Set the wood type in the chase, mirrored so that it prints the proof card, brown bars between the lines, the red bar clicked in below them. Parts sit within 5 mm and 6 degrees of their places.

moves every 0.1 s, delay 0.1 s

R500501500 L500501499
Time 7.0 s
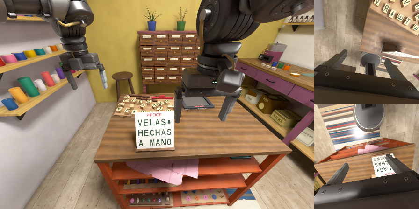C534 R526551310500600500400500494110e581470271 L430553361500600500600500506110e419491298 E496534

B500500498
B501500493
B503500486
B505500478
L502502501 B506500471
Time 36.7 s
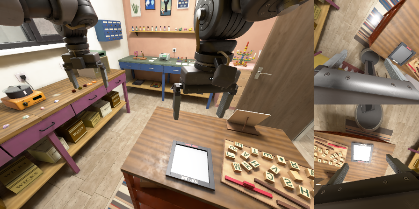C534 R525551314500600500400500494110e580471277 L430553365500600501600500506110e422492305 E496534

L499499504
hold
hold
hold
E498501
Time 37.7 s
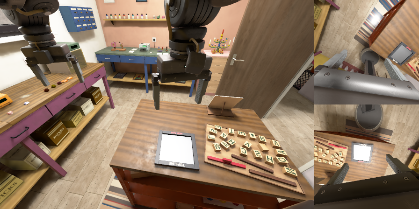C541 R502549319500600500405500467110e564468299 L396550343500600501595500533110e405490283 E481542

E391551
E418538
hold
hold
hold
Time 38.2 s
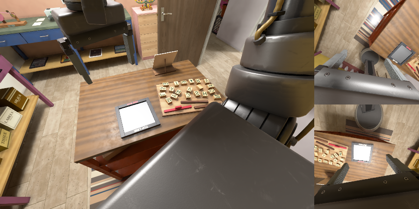C552 R467546316500600500426500433110e532465322 L361547296500600501574500567110e392487245 E457552

hold
hold
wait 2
R499503504500502500460
R501506508500504500460e510502507
R505512516500509500460e511509521
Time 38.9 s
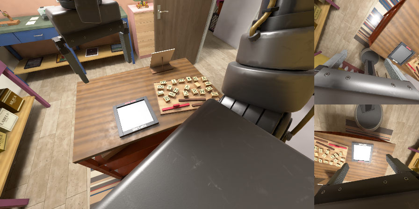C552 R467547317500600500425500434098e531466325 L360547296500600501573500568110e392487244 E457553

R508518525500515500460e512516532
R512526534500521500467e514522540
R515530540499525500500e518523538
R518532542499527500500e522525536
R519533541500527500500e523526533
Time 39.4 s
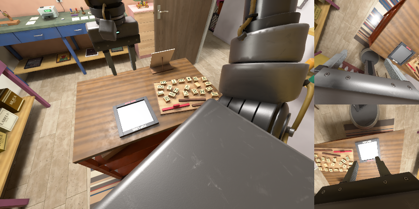C552 R474559334500600499406500467051e535478344 L360547295500600501573500568110e392487244 E457553

R520533540501528500500e525525529
R521532540501527500500e527522522
R522533539500527500500e529522518
R524533539500527500500
R525533538500528500500
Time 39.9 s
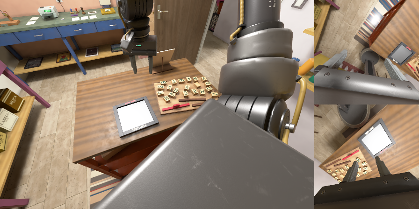C552 R486576354500600500401500516051e545492359 L360547295500600501573500568110e392487244 E457553

R526533538500528500500
R527533537500528499500
R527532535501527499500e532521508
R528533534501527500500e534523506
R529533533500527500500e536526506
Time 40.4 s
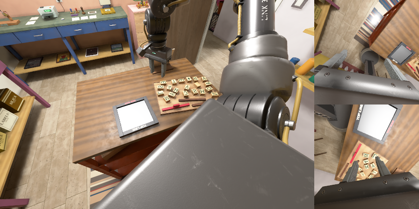C552 R501593372500600500421500562051e557506366 L360547295500600501573500568110e392487244 E457553

R531534533500528500500e538532506
R532533533501528500500e538535505
R534533531501527500500
R534533530500527500500
R534533528500527500500
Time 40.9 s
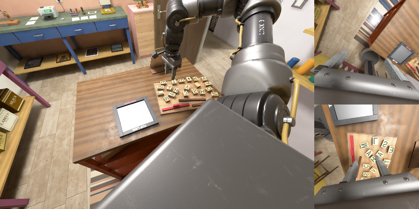C552 R519610388499600500461500592051e570523370 L360547295500600501573500568110e392487244 E457553

R535533527500527499500e534532495
R536533527500528499500e533534494
R537533527500528500500e531531492
R537533525501527500500e531529490
R537533523501526499500e528528490
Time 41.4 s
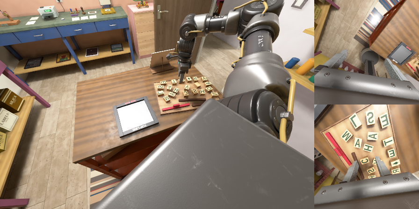C552 R538627401500600499510501599051e581538369 L360547295500600501573500568110e392487244 E457553

R532528519501523500500
R525522515501518500500
R516515510500512500500
R509509507500507500500e516510492
R503504504
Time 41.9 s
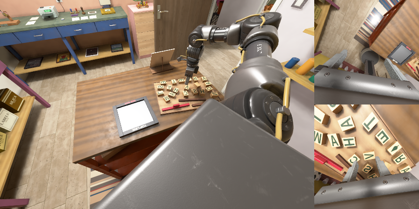C552 R551637408499600500539500592051e585545368 L360547295500600501573500568110e392487244 E457553

hold
hold
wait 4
R498503502
R498503503
hold
